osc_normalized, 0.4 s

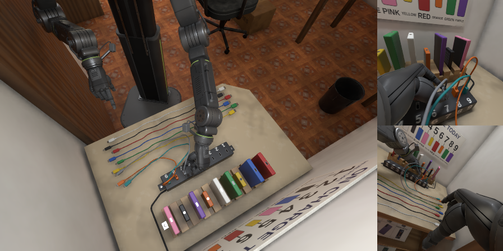R 407 81 142, 18 24 -96, 88 39 26, 60, tips 13 -11 103, 13 88 104, 5 36 63, -9 33 56, -18 33 50. L 613 379 70, 44 -56 -70, -80 -60 -1, 4, tips 13 -27 105, 13 -51 107, 6 -37 56, -8 -35 50, -18 -34 45. Base. Camera 763 405 759, -42 -6 -90, -16 99 1

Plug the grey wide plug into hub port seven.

[-0.002, 0.000, 0.001, 0.000, 0.000, 0.000, -0.50, 0.000, 0.000, 0.000, 0.000, 0.000, 0.000, 0.000, 0.000, 0.000, 0.000, 0.000, 0.000, 0.000, 0.000, 0.000, 0.000, 0.004, -0.015, -0.007, -0.001, -0.156, 1.00, -0.003, -0.019, -0.012, 0.006, 0.022, -0.011, 0.000, 0.000, 0.000, 0.000, -0.006, -0.007, -0.001, 0.000, -0.006, 0.000, 0.000, 0.000]
